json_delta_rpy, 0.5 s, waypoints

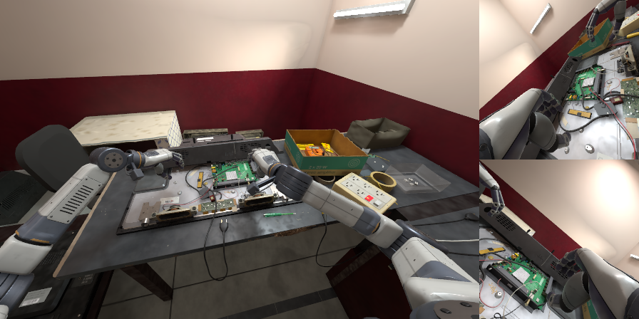R 571 -161 174, 54 8 -84, 82 16 55, 46, tips 15 16 124, 21 77 125, 4 78 126, -12 78 122, -27 80 109. L 642 146 145, 19 -24 -95, -60 73 -31, 45, tips 15 -17 124, 21 -76 125, 4 -78 125, -12 -78 122, -28 -80 109. Base. Camera 134 -17 582, 76 -15 -63, -19 -98 0

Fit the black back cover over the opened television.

{"right": {"position": {"x": 74.6, "y": -114.3, "z": 25.3}, "rotation": {"roll": 2.8, "pitch": -11.3, "yaw": -7.5}, "grip": 0.49, "thumb": {"thumb_x": 0.1, "thumb_y": 0.6, "thumb_z": 0.0}, "index": {"index_x": 0.0, "index_y": 0.2, "index_z": 0.0}, "middle": {"middle_x": 0.0, "middle_y": 0.1, "middle_z": 0.0}, "ring": {"ring_x": 0.0, "ring_y": -0.2, "ring_z": 0.0}, "little": {"little_x": -0.1, "little_y": 0.0, "little_z": 0.0}}, "left": {"position": {"x": 29.5, "y": 60.9, "z": 37.1}, "rotation": {"roll": -11.3, "pitch": -13.8, "yaw": 30.0}, "grip": 0.48, "thumb": {"thumb_x": 0.0, "thumb_y": 1.0, "thumb_z": 0.0}, "index": {"index_x": 0.0, "index_y": -1.0, "index_z": 0.0}, "middle": {"middle_x": 0.0, "middle_y": 1.0, "middle_z": 0.0}, "ring": {"ring_x": 0.0, "ring_y": 0.2, "ring_z": 0.0}, "little": {"little_x": 0.1, "little_y": 0.2, "little_z": 0.0}}}
